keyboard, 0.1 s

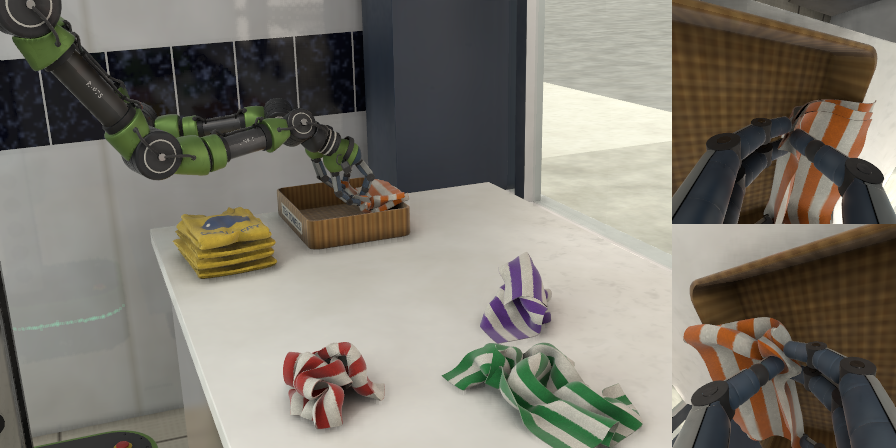R 26 559 1948, 32 93 16, -92 34 -17, 0, tips 0 -7 142, 12 8 143, -12 7 146. L -18 560 2086, 35 93 7, 88 -35 33, 0, tips 0 13 144, 12 -2 145, -12 0 146. Base. Camera 644, -2 30 95, 100 5 0

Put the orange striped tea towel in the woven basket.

R> a5 f3 s2 j1 L> a5 f4 s2 j1
